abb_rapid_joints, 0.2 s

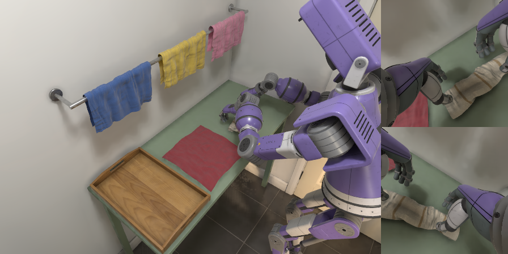R joints 36 30 -15 97 27 -69 20, 527 -241 52, -2 9 -100, 100 0 -2, 46, tips 15 16 124, 21 77 125, 4 77 125, -13 77 122. L joints 61 1 -61 77 8 -75 62, 527 -101 50, -2 -9 -100, -100 1 2, 45, tips 15 -17 124, 21 -77 125, 4 -76 125, -12 -77 122. Torso joints 483. Base. Camera -3 832 972, 49 -55 -68, -76 -65 -2
T_ROB_R: MoveAbsJ [35.8,30.1,-15.2,97.2,27.1,-69.3,19.6], vmax, fine, tool0;
T_ROB_R: g_MoveTo 45.9;
T_ROB_R: Set_thumb [15.1,16.4,124.5];
T_ROB_R: Set_index [20.9,77.3,125.3];
T_ROB_R: Set_middle [3.7,77.2,125.0];
T_ROB_R: Set_ring [-12.6,77.2,121.7];
T_ROB_L: MoveAbsJ [61.0,0.8,-61.2,77.1,7.7,-75.4,62.4], vmax, fine, tool0;
T_ROB_L: g_MoveTo 44.5;
T_ROB_L: Set_thumb [14.5,-16.9,124.4];
T_ROB_L: Set_index [21.4,-76.5,125.1];
T_ROB_L: Set_middle [4.1,-76.4,125.0];
T_ROB_L: Set_ring [-12.1,-77.3,121.7];
Set_torso [482.8];
Set_base [0.0,0.0,0.0];

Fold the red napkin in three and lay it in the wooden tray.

T_ROB_R: MoveAbsJ [32.1,31.2,-13.4,103.2,25.2,-67.9,21.7], vmax, fine, tool0;
T_ROB_R: g_MoveTo 45.7;
T_ROB_R: Set_thumb [15.2,16.5,124.5];
T_ROB_R: Set_index [20.8,77.7,124.8];
T_ROB_R: Set_middle [4.5,77.3,124.7];
T_ROB_R: Set_ring [-12.2,77.9,121.4];
T_ROB_L: MoveAbsJ [59.6,2.4,-62.6,83.6,3.0,-77.6,64.8], vmax, fine, tool0;
T_ROB_L: g_MoveTo 44.4;
T_ROB_L: Set_thumb [14.6,-17.0,124.5];
T_ROB_L: Set_index [21.4,-76.6,125.0];
T_ROB_L: Set_middle [4.1,-76.5,124.9];
T_ROB_L: Set_ring [-12.1,-77.4,121.6];
Set_base [0.2,0.0,0.0];
